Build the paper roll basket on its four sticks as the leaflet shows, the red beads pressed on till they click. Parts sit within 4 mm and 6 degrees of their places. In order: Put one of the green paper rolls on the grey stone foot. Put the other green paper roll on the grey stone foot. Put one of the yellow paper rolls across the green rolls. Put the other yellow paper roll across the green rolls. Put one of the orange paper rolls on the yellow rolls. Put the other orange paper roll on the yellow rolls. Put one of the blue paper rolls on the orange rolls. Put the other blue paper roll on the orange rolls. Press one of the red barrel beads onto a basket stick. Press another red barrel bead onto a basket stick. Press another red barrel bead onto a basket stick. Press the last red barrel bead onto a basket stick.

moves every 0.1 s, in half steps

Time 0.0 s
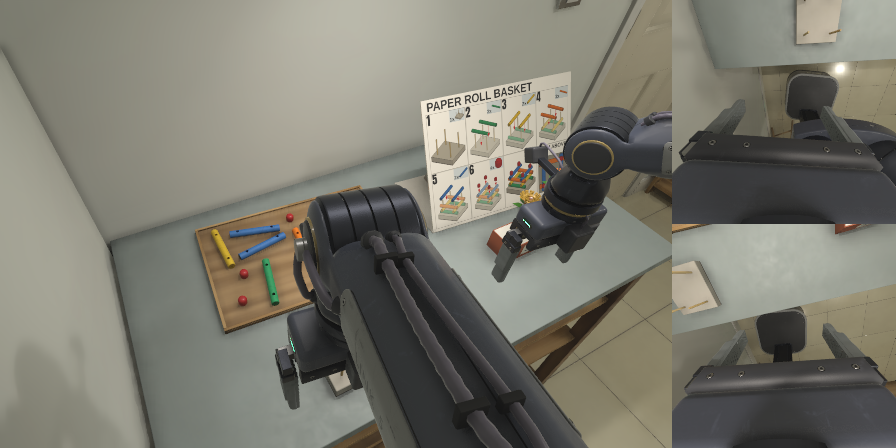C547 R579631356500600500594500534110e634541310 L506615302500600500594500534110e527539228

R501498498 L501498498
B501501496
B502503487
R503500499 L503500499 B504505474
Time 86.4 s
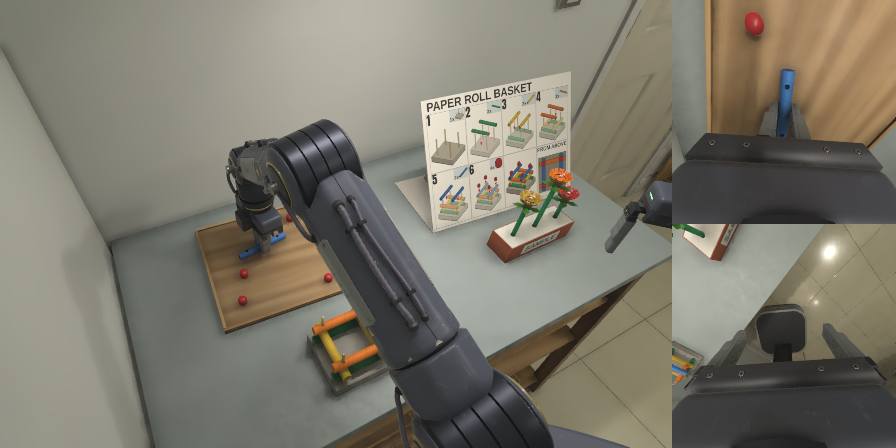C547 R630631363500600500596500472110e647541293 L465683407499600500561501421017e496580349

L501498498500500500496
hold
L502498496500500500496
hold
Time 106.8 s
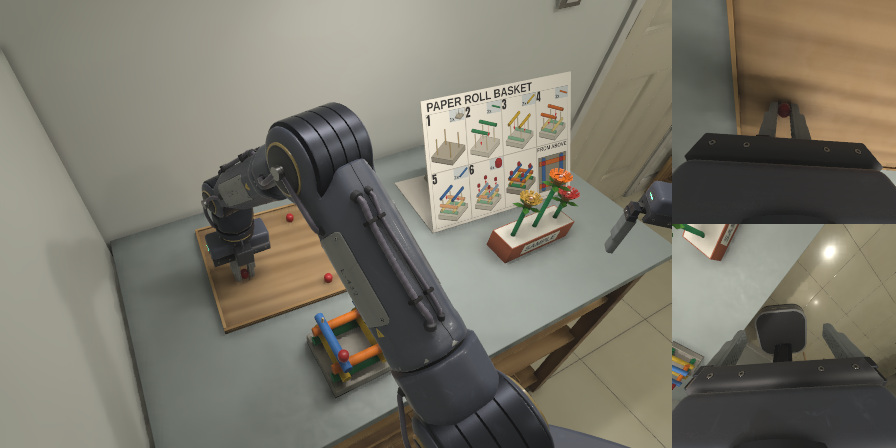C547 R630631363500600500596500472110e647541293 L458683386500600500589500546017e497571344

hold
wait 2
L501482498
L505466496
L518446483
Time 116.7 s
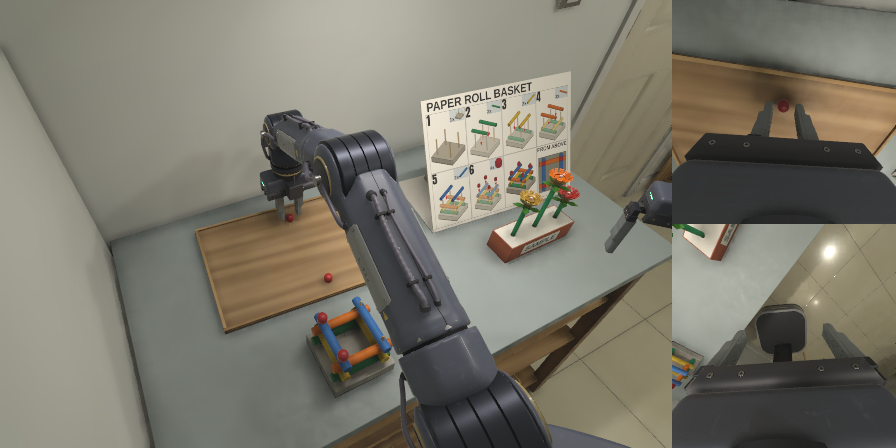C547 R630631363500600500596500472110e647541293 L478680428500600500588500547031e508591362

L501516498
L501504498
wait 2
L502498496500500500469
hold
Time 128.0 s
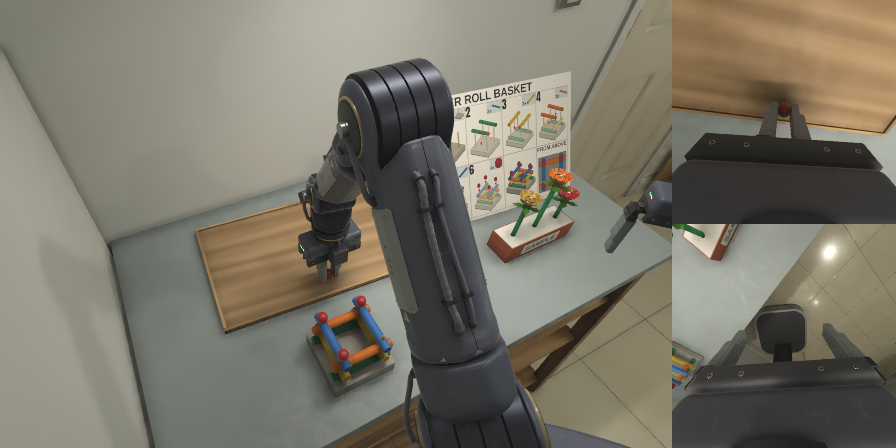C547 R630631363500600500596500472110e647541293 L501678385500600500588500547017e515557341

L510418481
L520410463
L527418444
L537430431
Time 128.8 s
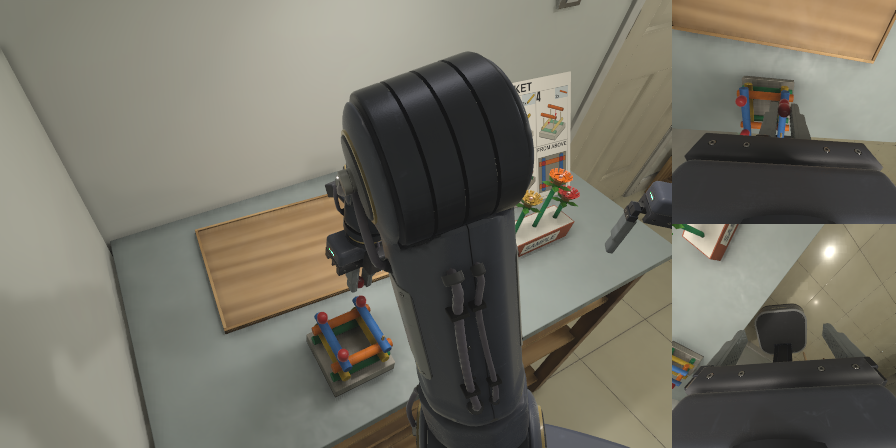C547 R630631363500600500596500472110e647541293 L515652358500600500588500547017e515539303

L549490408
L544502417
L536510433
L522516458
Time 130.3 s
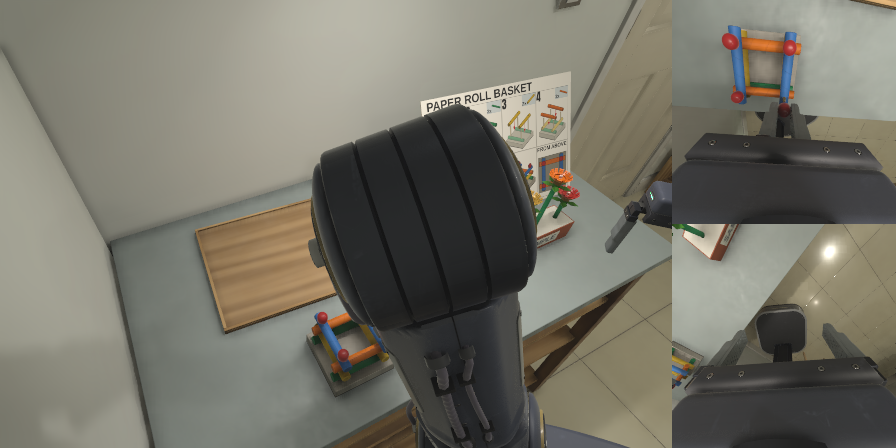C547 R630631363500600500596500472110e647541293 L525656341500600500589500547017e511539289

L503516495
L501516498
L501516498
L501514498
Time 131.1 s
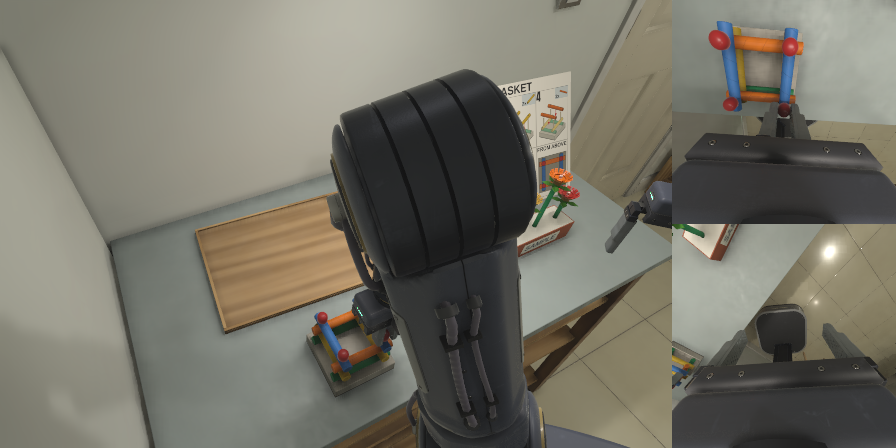C547 R630631363500600500596500472110e647541293 L525662341500600500589500546017e513539297

L502514496
L502512496
L502516496
L502520496
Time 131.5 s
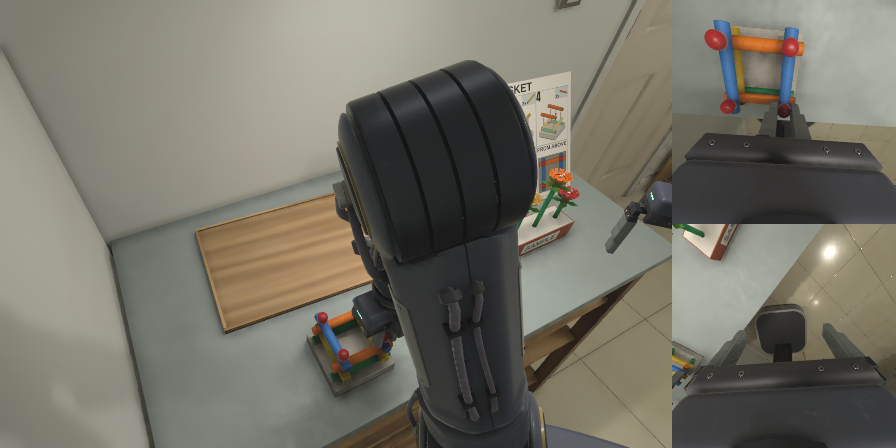C547 R630631363500600500596500472110e647541293 L525664341500600500589500546017e514539300

L502518496
hold
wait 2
L501504498
L501500498
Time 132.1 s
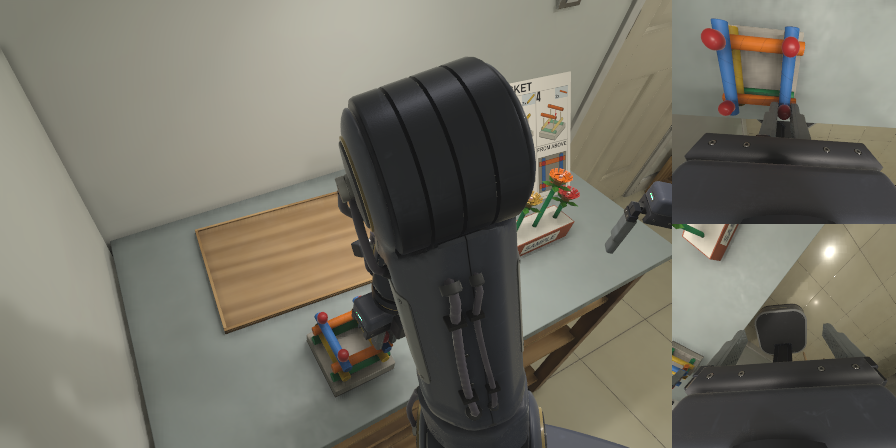C547 R630632363500600500596500472110e647541294 L525665341500600500589500546017e514539302

L501496498
L501492498
hold
hold
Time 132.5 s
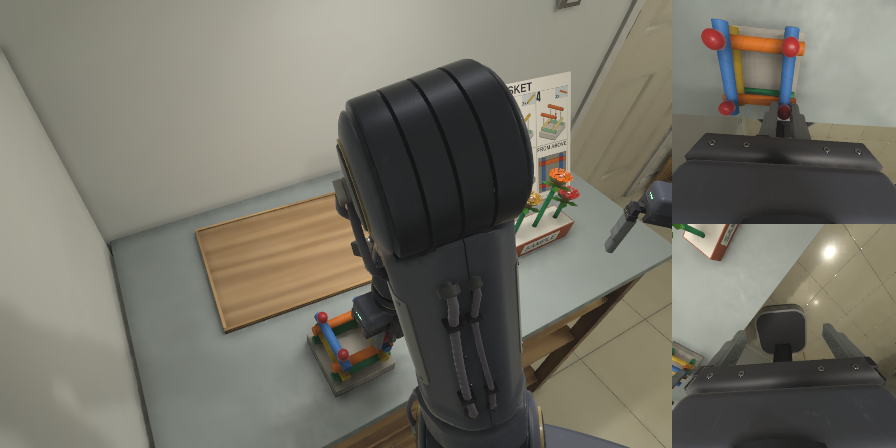C547 R630631363500600500596500472110e647541293 L525664341500600500589500546017e514539301

L501494498
hold
hold
L501498498
L501502498502500501517
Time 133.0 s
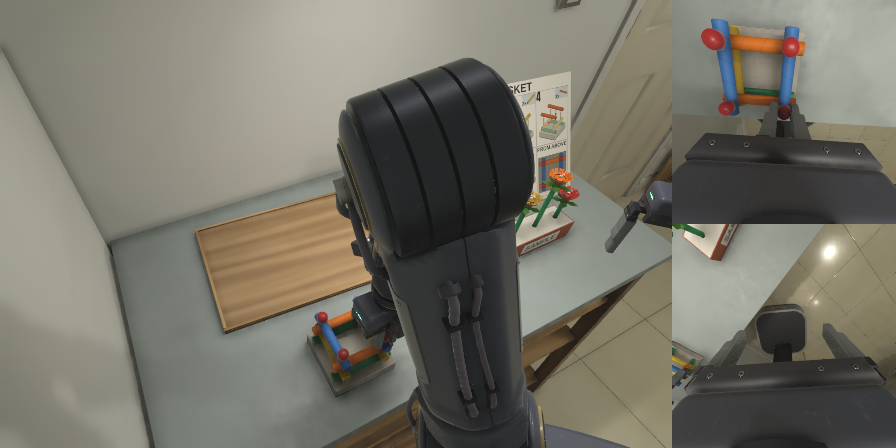C547 R630631363500600500596500472110e647541293 L525665341500600500589500546017e514539301

hold
hold
hold
hold
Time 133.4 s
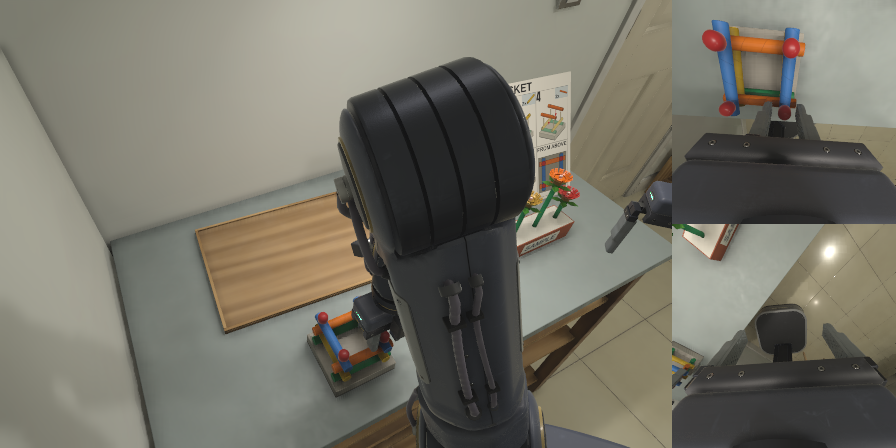C547 R630631363500600500596500472110e647541293 L525665341500600500589500546034e514539301

hold
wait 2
L502484496
L500464500
L491440513
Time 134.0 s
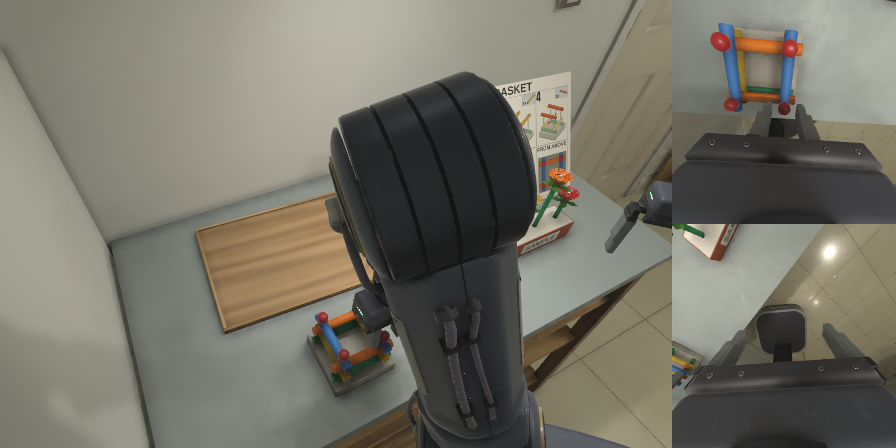C547 R630631363500600500596500472110e647541293 L525660341500600500589500546034e513539297

L480426530500500500536
L466434555
L454452578
L446468589
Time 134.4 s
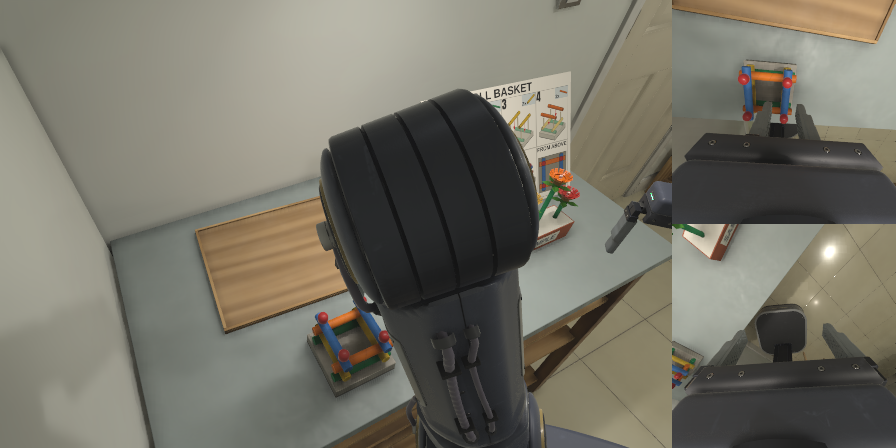C547 R630631363500600500596500472110e647541293 L517647355500600500589500546041e512539292

L446474589
L443478590
L444482588
L453488577
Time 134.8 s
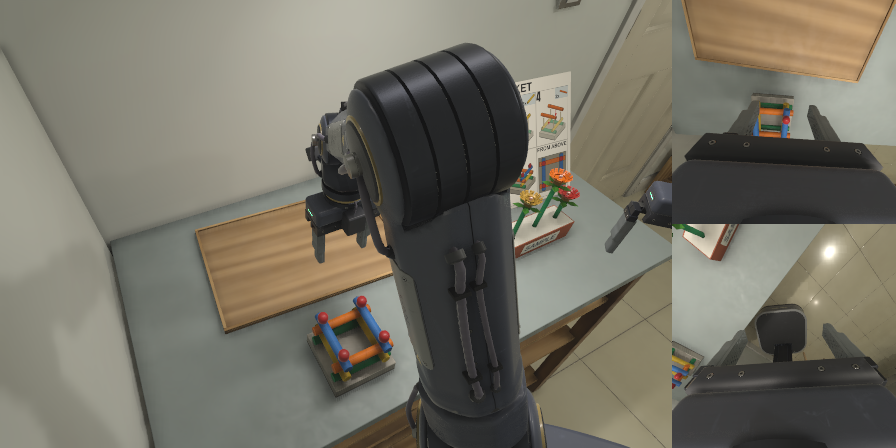C547 R630631363500600500596500472110e647541293 L505643374500600500589500546070e516540308

L460490567
L474492545
L484494526
L493496510
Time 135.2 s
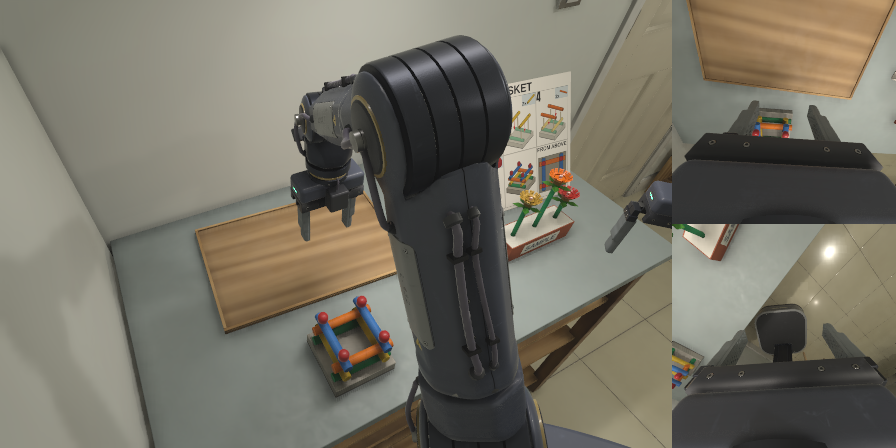C547 R630631363500600500596500472110e647541293 L499642383500600500589500546070e517543318

hold
L501498498
hold
hold
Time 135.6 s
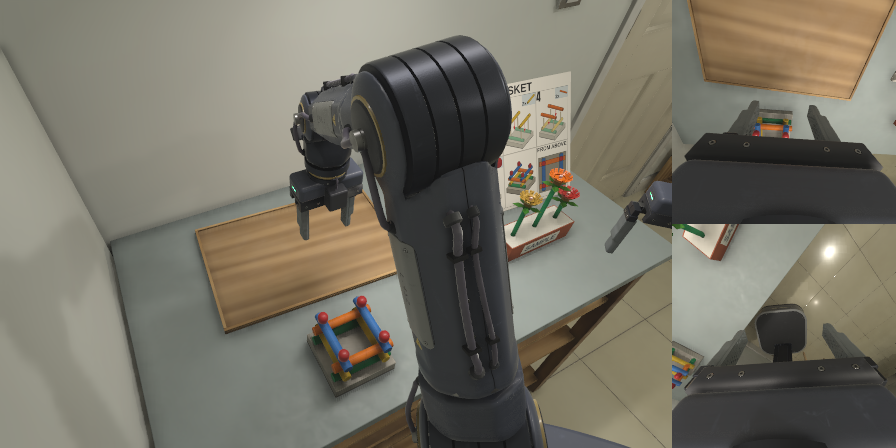C547 R630631363500600500596500472110e647541293 L499642383500600500589500546070e517543318

hold
hold
hold
hold
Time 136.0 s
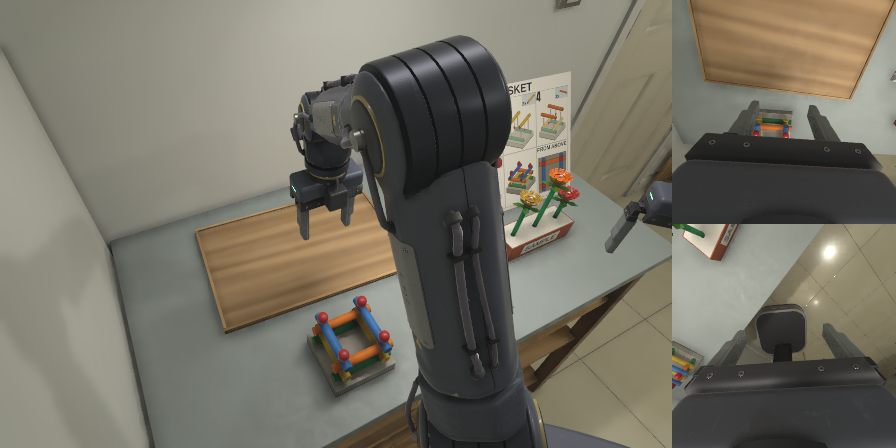C547 R630631363500600500596500472110e647541293 L499642383500600500589500546070e517543318

done
